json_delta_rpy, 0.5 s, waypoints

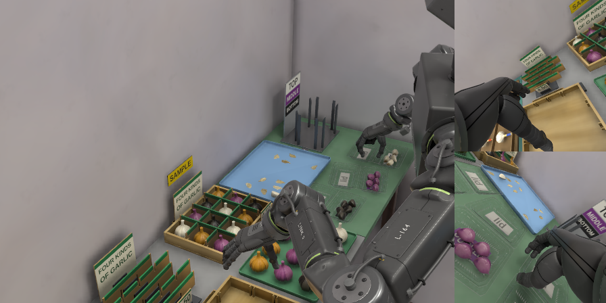R 186 -555 51, 1 0 -100, 100 -6 1, 36, tips 12 15 105, 20 63 106, 5 64 105, -8 33 55, -18 33 50. L 436 181 198, 0 0 -100, -100 0 0, 81, tips 13 10 103, 18 -89 104, 3 -90 105, -11 -90 102, -24 -88 86. Base. Camera 264 1099 1033, 20 -83 -52, -98 -22 -3

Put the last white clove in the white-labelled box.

{"right": {"position": {"x": 163.5, "y": 126.5, "z": 0.0}, "rotation": {"roll": 0.2, "pitch": -1.4, "yaw": 23.5}, "grip": 0.45, "thumb": {"thumb_x": 0.1, "thumb_y": -0.3, "thumb_z": 0.0}, "index": {"index_x": 0.0, "index_y": 0.1, "index_z": 0.0}, "middle": {"middle_x": 0.0, "middle_y": 0.1, "middle_z": 0.0}, "ring": {"ring_x": 0.0, "ring_y": 0.0, "ring_z": 0.1}, "little": {"little_x": 0.3, "little_y": 0.1, "little_z": -0.6}}, "left": {"position": {"x": 0.7, "y": 0.0, "z": -0.3}}}
